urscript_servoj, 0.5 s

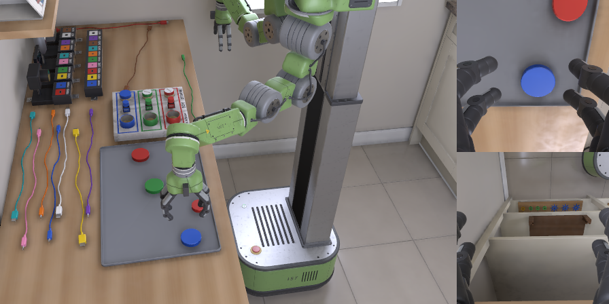R joints 73 -30 76 64 125 141 -37, 188 -542 -4, 0 0 -100, 0 100 0, 126, tips 18 -74 147, 18 74 147, -18 74 147, -18 -74 147. L joints 39 8 82 17 51 -136 11, 466 504 83, 0 -1 -100, -100 2 0, 70, tips 18 43 147, 18 -43 147, -18 -43 147, -18 42 147. Torso joints 713. Base. Camera 551 1483 1157, -15 -74 -66, -98 17 3
servoj([1.2720, -0.5250, 1.3187, 1.1134, 2.1904, 2.4575, -0.6528]) # right
rq_move(0) # right
set_thumb([0.018, -0.074, 0.147]) # right
set_index([0.018, 0.074, 0.147]) # right
set_middle([-0.018, 0.074, 0.147]) # right
set_ring([-0.018, -0.074, 0.147]) # right
servoj([0.6777, 0.1322, 1.4258, 0.2920, 0.8976, -2.3671, 0.1902]) # left
rq_move(114) # left
set_thumb([0.018, 0.043, 0.147]) # left
set_index([0.018, -0.043, 0.147]) # left
set_middle([-0.018, -0.043, 0.147]) # left
set_ring([-0.018, 0.042, 0.147]) # left
set_torso([0.713])
set_base([0.000, 0.000, 0.0000])

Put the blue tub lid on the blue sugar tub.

servoj([1.2718, -0.5251, 1.3182, 1.1141, 2.1903, 2.4566, -0.6522]) # right
servoj([0.7418, 0.2006, 1.2614, 0.3240, 0.7981, -2.2395, 0.1265]) # left
rq_move(113) # left
